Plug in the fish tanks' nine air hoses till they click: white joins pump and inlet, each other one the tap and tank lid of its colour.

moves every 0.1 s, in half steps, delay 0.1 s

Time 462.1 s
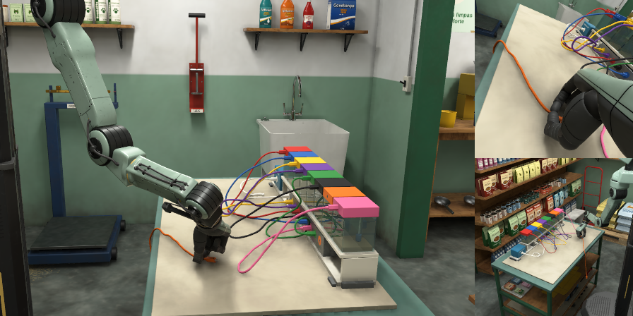C514 R479649547482598507536500593000t524546629i525563632m508554575r487552567e416573561

hold
hold
hold
hold
hold
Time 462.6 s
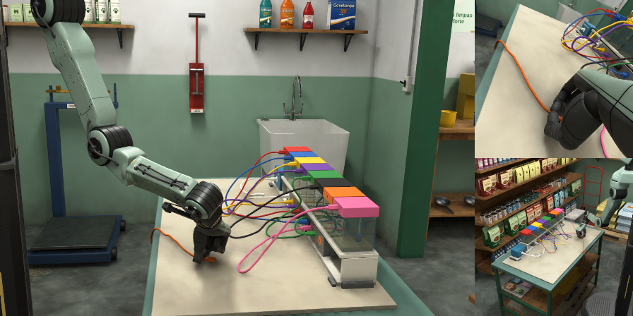C514 R479649547482598507536500593000t524546629i525563632m508554575r487552567e416573561

hold
hold
hold
hold
hold
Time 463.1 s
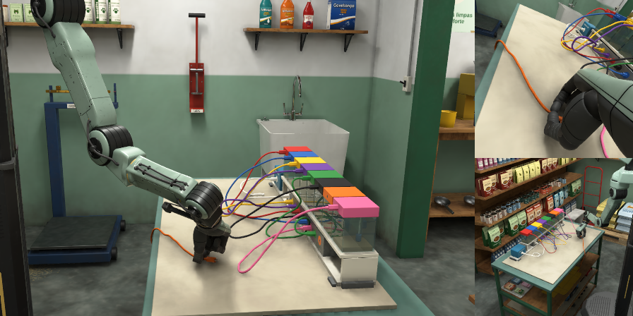C514 R479649547482598507536500593000t524546629i525563632m508554575r487552567e416573561

hold
hold
hold
hold
hold
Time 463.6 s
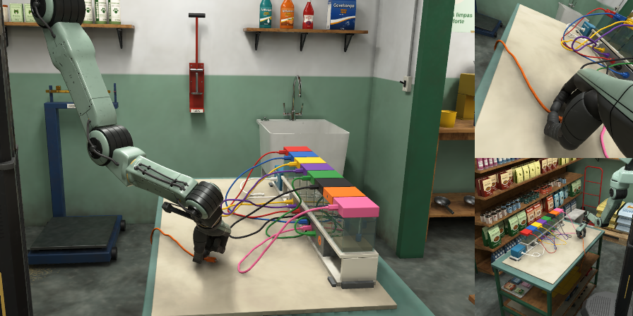C514 R479649547482598507536500593000t524546629i525563632m508554575r487552567e416573561

hold
hold
hold
hold
hold
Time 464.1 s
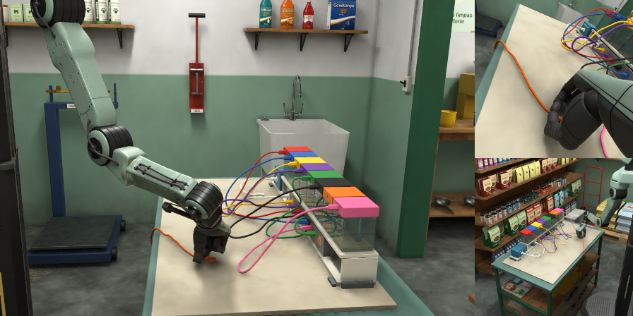C514 R479649547482598507536500593000t524546629i525563632m508554575r487552567e416573561

hold
hold
hold
hold
hold
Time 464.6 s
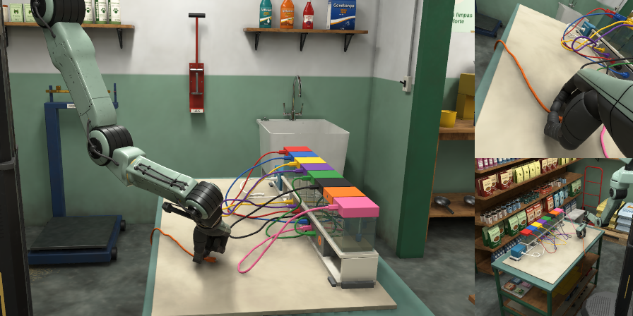C514 R479649547482598507536500593000t524546629i525563632m508554575r487552567e416573561

hold
hold
hold
hold
hold
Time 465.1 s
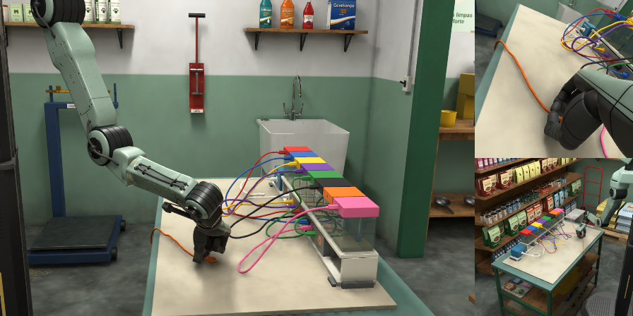C514 R479649547482598507536500593000t524546629i525563632m508554575r487552567e416573561

hold
hold
hold
hold
hold
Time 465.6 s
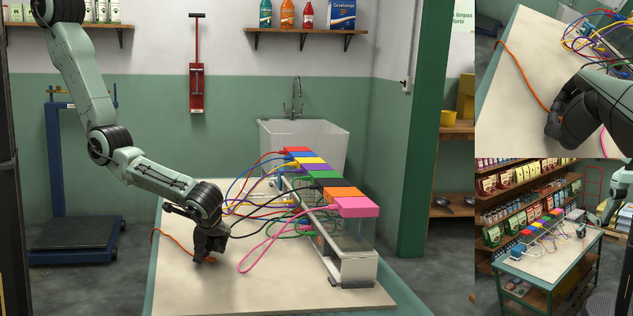C514 R479649547482598507536500593000t524546629i525563632m508554575r487552567e416573561

hold
R503484505495502491500
R504468511491504480500
R501458518490506474500t500516491i503484489m500500501
R499454520488506473500t501519489i504481487
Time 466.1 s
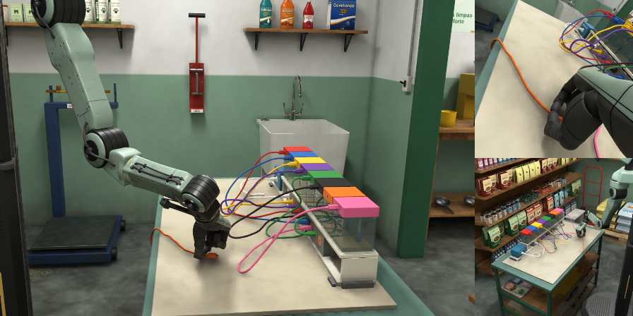C514 R480646547490599504538500593000t524546629i525563632m508554575r487552567e411577565

R502450520487504472500t502522486i505479484
R507444523487504469500t502524484i505477482
R507438526486504466500t503527481i506474479
R509428530483502463500t503529480i507473477
R511418534482500462500
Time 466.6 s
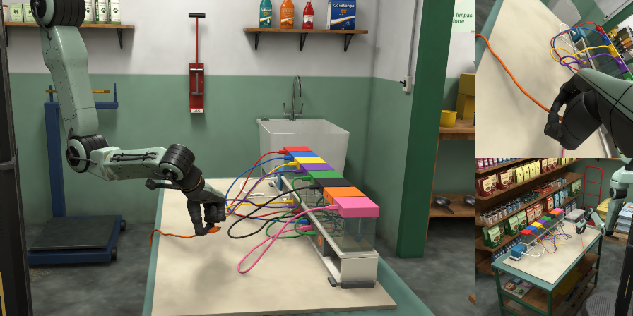C514 R483631553519598491542500591000t524546629i525563632m508554576r487552567e394583578

R516414538483500463500
R519416541486498466500
R523418542488494470500
R526420541488490473500
R527420542492486475500
